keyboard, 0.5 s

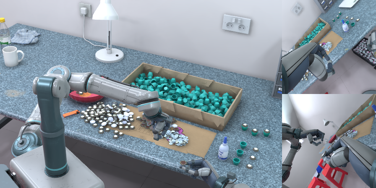R 175 1051 1173, -100 -7 3, 4 -5 100, 0, tips 21 39 122, 21 54 121, 6 30 92, -9 26 81, -17 28 72. L 95 1010 1287, -7 99 -10, -53 -12 -84, 0, tips 18 -33 105, 19 -56 103, 7 -33 73, -8 -29 67, -16 -31 58. Camera 1186, 1 53 84, 100 -2 0

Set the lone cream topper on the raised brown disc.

L> d51 r5 s78 k2 j1 thumb 0 -1 -1 ring 0 -1 -1
